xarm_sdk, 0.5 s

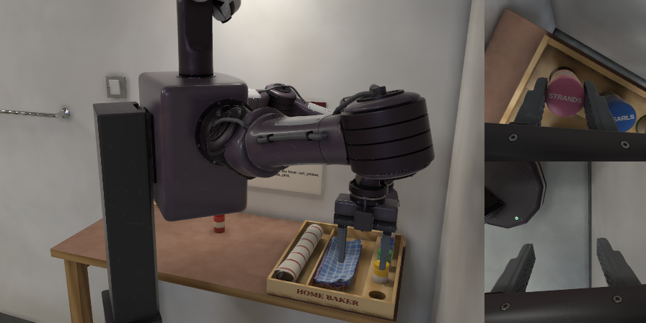R 302 -269 241, -1 0 -100, 75 -66 -1, 66. L 677 120 96, 25 -8 -96, -30 -95 0, 37. Base. Camera -194 -948 672, 33 90 -28, 94 -35 0
right.set_servo_cartesian([301.9, -269.4, 240.5, -179.5, 0.3, 48.9])
right.set_gripper_position(507)
left.set_servo_cartesian([677.5, 119.9, 95.6, 179.8, -15.3, -17.6])
left.set_gripper_position(287)
base.move(0.0, 0.0, 0.0)

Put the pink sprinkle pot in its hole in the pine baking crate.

right.set_servo_cartesian([302.0, -269.6, 240.5, -179.6, 0.3, 48.9])
left.set_servo_cartesian([678.0, 120.4, 87.0, 179.8, -15.2, -17.6])
left.set_gripper_position(265)
base.move(-0.1, 0.0, 0.0)
